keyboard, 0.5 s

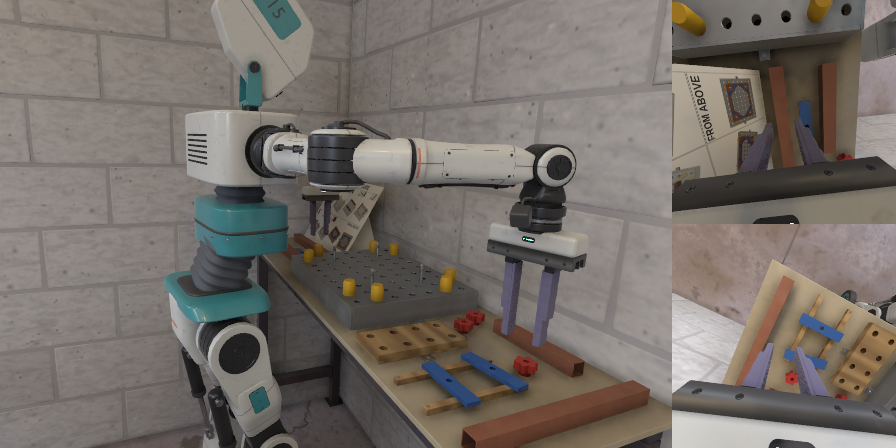R 304 285 625, 0 100 1, -65 -1 76, 39. L -49 333 1532, -1 100 -1, -90 -1 -43, 40. Base. Camera 424, 1 19 98, 100 -3 0

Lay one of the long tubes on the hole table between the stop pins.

R> d2 f48 s48 e15
